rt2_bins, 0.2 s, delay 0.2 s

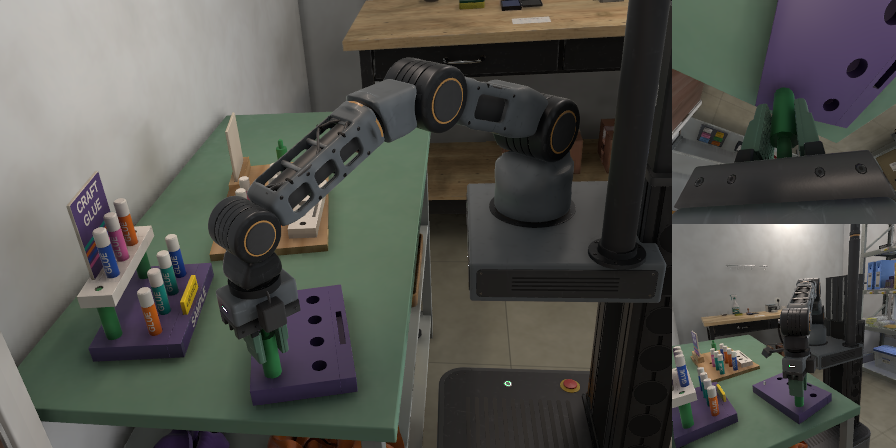R 462 460 83, 0 0 -100, -74 -67 0, 25. Base. Camera 197 1151 678, 18 -85 -49, -98 -15 -10

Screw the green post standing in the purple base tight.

0 128 128 128 128 129 50 201 128 128 128
